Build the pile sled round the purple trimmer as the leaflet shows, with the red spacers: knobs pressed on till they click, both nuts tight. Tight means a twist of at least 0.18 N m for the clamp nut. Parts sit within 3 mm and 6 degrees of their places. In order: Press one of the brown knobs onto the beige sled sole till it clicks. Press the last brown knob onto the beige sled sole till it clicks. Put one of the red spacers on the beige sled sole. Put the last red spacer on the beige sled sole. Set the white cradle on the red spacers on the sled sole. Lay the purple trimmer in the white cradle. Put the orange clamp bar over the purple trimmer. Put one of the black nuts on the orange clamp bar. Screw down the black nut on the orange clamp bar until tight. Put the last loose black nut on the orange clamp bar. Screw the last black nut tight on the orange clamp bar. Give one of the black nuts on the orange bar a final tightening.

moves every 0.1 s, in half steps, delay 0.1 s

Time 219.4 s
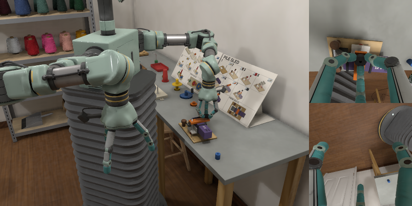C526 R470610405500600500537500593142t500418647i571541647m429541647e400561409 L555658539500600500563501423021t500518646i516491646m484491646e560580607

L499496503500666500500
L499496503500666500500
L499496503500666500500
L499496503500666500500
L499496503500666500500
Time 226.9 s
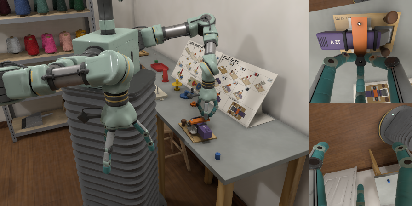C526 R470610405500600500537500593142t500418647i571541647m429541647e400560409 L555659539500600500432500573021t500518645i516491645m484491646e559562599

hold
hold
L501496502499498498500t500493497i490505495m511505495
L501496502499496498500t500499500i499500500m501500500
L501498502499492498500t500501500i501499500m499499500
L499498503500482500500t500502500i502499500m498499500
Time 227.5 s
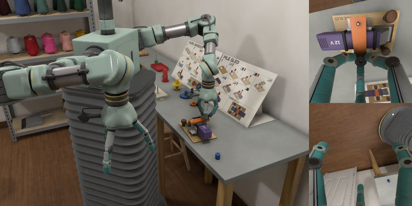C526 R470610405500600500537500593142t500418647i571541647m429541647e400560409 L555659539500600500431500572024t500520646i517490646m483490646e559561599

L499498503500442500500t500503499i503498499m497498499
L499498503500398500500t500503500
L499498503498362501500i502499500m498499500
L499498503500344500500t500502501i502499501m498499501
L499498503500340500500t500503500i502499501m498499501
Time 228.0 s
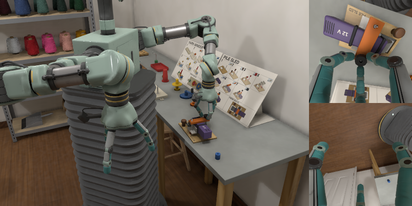C526 R470610405500600500537500593142t500418647i571541647m429541647e400560409 L555659539500600500402500517031t500523646i520488645m480488646e559565601

L499498503500338500500t500503501i502499501m498499501
L499498503500336500500
L499498503499336498500
L499498503499336498500m499499500e501530510
L499498503499336498500
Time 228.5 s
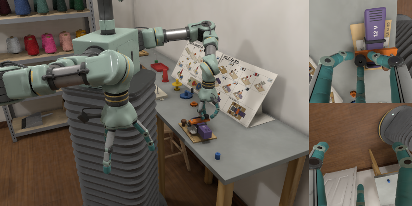C526 R470610405500600500537500593142t500418647i571541647m429541647e400560409 L555659539500600501440500420036t500526647i522487646m478487647e560571604

L497498503500336500500
L499498503500338500500i501500500
L499498503500338500500
L499498503500338500500
L499498503500336500500
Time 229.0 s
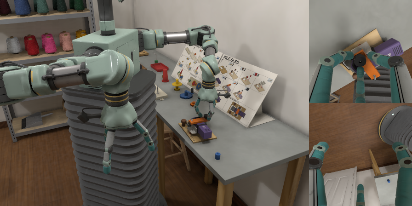C526 R470610405500600500537500593142t500418647i571541647m429541647e400561409 L555659539500600500544501410037t500526647i523487646m477487646e560578606

L499498503500336500500
L499498503499336498500
L499498503499336498500
L497498503500338500500
L499498503500338500500t500495500i497502500m503502500
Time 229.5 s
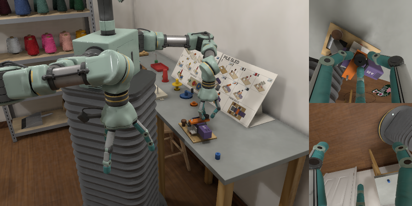C526 R470610405500600500537500593142t500418647i571541647m429541647e400561409 L555659539500600500600500498037t500526647i523487646m477487646e559587609

L499498503500338500500t500494500i496502500m504503500
L499498503500336500500t500494500i496502500e494540502
L499498503500336500500t500495500i496502500m504502500
L499498503500344500500t500499499i496502500m504502500
L499498503500382500500t500496499i497502499m503502499
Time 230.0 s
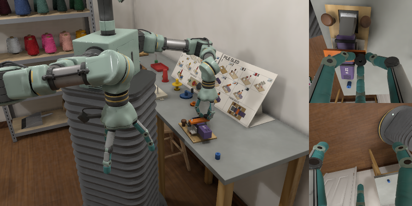C526 R470610405500600500537500593142t500418647i571541647m429541647e400561409 L555659539500600500547500588025t500520647i518490647m482490647e558595610

L499498503500436500500t500490496i490506495m510506495
L499498503500518500500t500483492i482509490m517510490
L498498501500588500500i482509490
L498496501500636500500t500484492i481510489m517510490
L498496501500658500500t500484492i482512489m518509489
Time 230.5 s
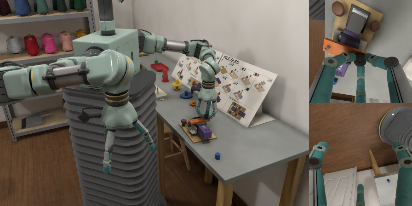C526 R470610405500600500537500593142t500418647i571541647m429541647e400561409 L555659539500600500553500584021t500518646i516489646m483492645e558595610

L499496503498664501500m519508489
L499496503498664501500i483513489
L497496503498664501500
L497496503500666500500
L497496503500666500500
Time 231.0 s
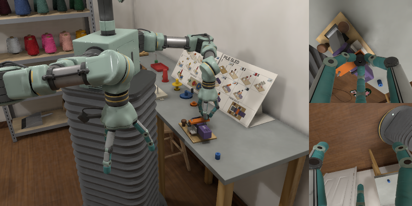C526 R470610405500600500537500593142t500418647i571541647m429541647e400561409 L555659539500600500600500490020t500518646i516490646m484492645e559586608

L499496504500666500500
L499496504500666500500i483514489m520507490
L499496504500666500500
L499496503500666500500
L499496503498666501500
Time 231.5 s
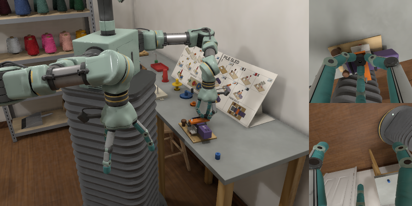C526 R470610405500600500537500593142t500418647i571541647m429541647e400561409 L555659539500600501535501406021t500518646i516490646m484492645e560578606

L499496503498666501500
L501496502498666501500e500456485
L499496503500666500500
L501496502500666500500
L499496503500666500500
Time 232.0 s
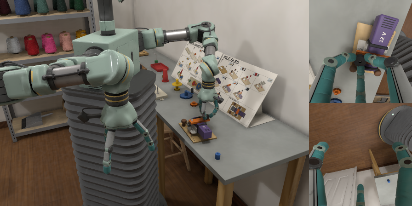C526 R470610405500600500537500593142t500418647i571541647m429541647e400561409 L555659539500600501431500428021t500518646i516490646m484491645e560570603

L499496503500666500500
L499498503500666500500
L499498503500666500500
L499498503500666500500
L499496503500658500500i483514488m520507489
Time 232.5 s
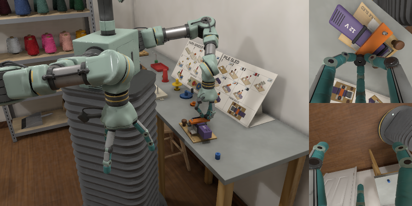C526 R470610405500600500537500593142t500418647i571541647m429541647e400561409 L555659540500600500405500530020t500518646i516490646m484491645e559564600

L498496501500616500500
L498496501500568500500
hold
hold
hold
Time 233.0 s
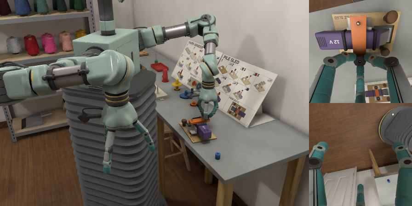C526 R470610405500600500537500593142t500418647i571541647m429541647e400561409 L555659539500600500432500573021t500518646i517491646m485491645e559562598

hold
L497496503500498500500t500492497i490507495m510504496
L497496503500496500500t500501500i499500500m500501500
L497496503500492500500t500502500i501499500m499499500
L499498503500482500500t500503500i502499500m498499500
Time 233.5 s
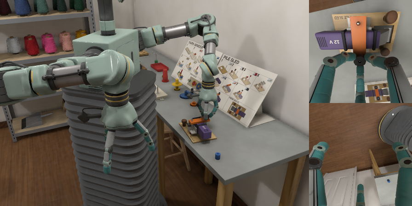C526 R470610405500600500537500593142t500418647i571541647m429541647e400561409 L555659539500600500431500572024t500520646i518490646m483490646e559561598

L499498504500444500500t500503499i503499499m497498499
L499498503498402501500t500505500i504498500m496498500
L499498503498366501500t500505500i504497500m496498500
L499498503500348500500i502498501
L499498503500344500500m498499501
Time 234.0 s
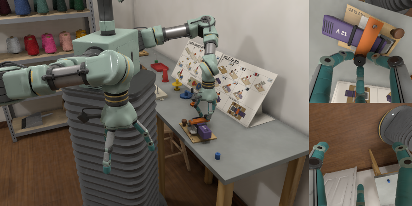C526 R470610405500600500537500593142t500418647i571541647m429541647e400561409 L555659539500600500402500519035t500526646i523487646m479487646e559565601

L499498503500342500500
L499498503499342498500
L499498503500342500500m499500500
L499498503500342500500e502530512
L499498503500342500500
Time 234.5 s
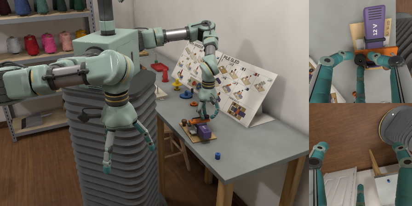C526 R470610405500600500537500593142t500418647i571541647m429541647e400561409 L555659539500600500436500424036t500526646i523487647m477487647e560571603

L499498503500342500500
L499498503500342500500
L499498503499342498500
L499498503500342500500
L499498503500342500500
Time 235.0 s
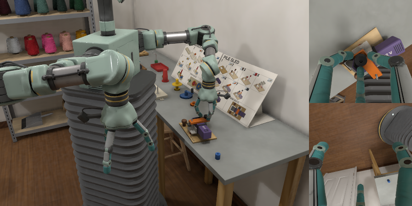C526 R470610405500600500537500593142t500418647i571541647m429541647e400561409 L555659539500600500536500407037t500526646i523487647m477487647e560578606

L499498503500342500500
L498500501500342500500
L498498501500342500500t500497500i496502500m504502500
L498498501500342500500t500496500
L499498503500340500500i496503500m504503500
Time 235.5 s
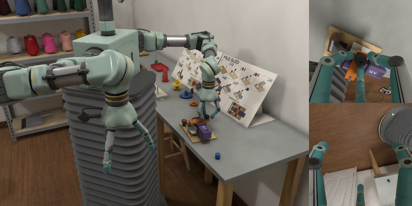C526 R470610405500600500537500593142t500418647i571541647m429541647e400561409 L555659539499600500599500486032t500524646i520488647m479488647e559586608

L497498503500340500500t500496500i496503500m504503500
L497498503500348500500t500496500i496503500m504503500
L499498503500386500500t500496500m504502500
L499498503500438500500t500498499i496502498m505503498
L499498503500516500500t500491496i488506494m513508493e502488493
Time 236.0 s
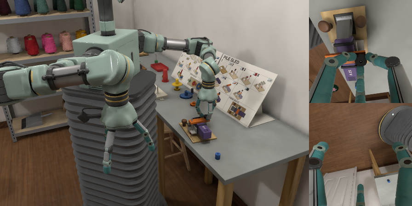C526 R470610405500600500537500593142t500418647i571541647m429541647e400561409 L555659539500600500573500569024t500520647i517491647m483489647e558593609

L497500503500582500500t500487493i483509489m517511489
L499498503500628500500t500490495i486507493m514509492
L499498504500648500500t500490495i488508493
L499496503500652500500t500489495i488509493m516508492
L499498503500654500500t500487494i486510491m518509490
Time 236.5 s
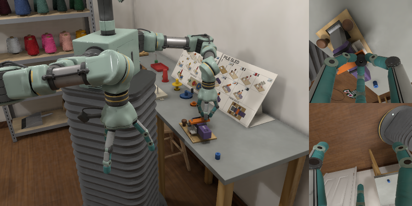C526 R470610405500600500537500593142t500418647i571541647m429541647e400561409 L555659539500600500600500503021t500520646i515491646m483491646e559587608

L499498503500654500500t500486493i484511489m520510488
L499498503500656500500t500485493i482512489m521511488
L499496503500656500500
L499496503498656501500i483512489m520511488
L498496501498656501500
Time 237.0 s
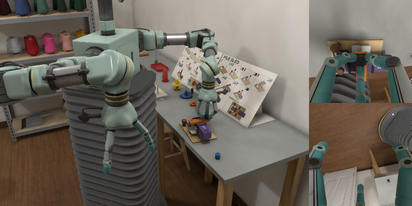C526 R470610405500600500537500593142t500418647i571541647m429541647e400561409 L555659539500600501553501415021t500520646i515491645m484491646e560579606

L499496503498656501500
L497496503500656500500
L497496503500654500500
L497496503500654500500
L497498503500654500500
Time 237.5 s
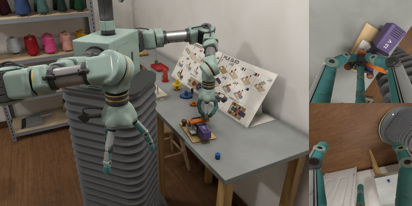C526 R470610405500600500537500593142t500418647i571541647m429541647e400561409 L555659539500600500453500412021t500520646i515491645m484491646e560572604

L499498503500656500500e498462482
L499498503500656500500
L499496503500656500500
L499496503500648500500
L497498503500608500500
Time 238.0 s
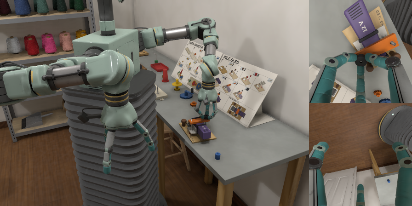C526 R470610405500600500537500593142t500418647i571541647m429541647e400561409 L555659539500600500400500496021t500520646i515491645m484491646e559566600

L497496505500564500500
Lt500487494i486511492m517509491
Lt500490495i489509494m513508493
L499498503
hold
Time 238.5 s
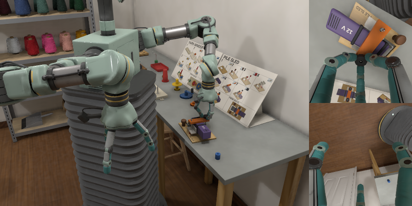C526 R470610405500600500537500593142t500418647i571541647m429541647e400561409 L555659539500600500403500524022t500520646i516492646m483491646e559564600

Lt500494498i494505497m507504497
Lt500499500i499500500m501500500
Lt500501500i501499500m499499500
L499498503t500502500i502499500m498498500
Lt500504500i503498500m497498500
Li503498500
Li504498500m497498500
Li504498500
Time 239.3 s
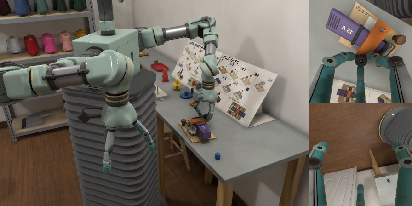C526 R470610405500600500537500593142t500418647i571541647m429541647e400561409 L555659539500600500403500523031t500525646i520489646m479488646e559564600

Lt500501500m498499500
hold
L499488503i501499500
L499474504
L495454518500496500500
L490440541500490500500t500501500
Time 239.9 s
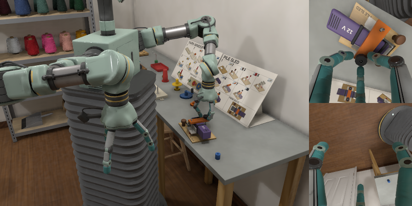C526 R470610405500600500537500593142t500418647i571541647m429541647e400561409 L555657539500600500403500524036t500526646i523487646m478487646e559562600

L482442575500480500500t500503500i502499500m497498500
L474456611500470500500
L466476640500462500500
L463488656500458500500i501499500e455520663
L461494663500456500500e439542680
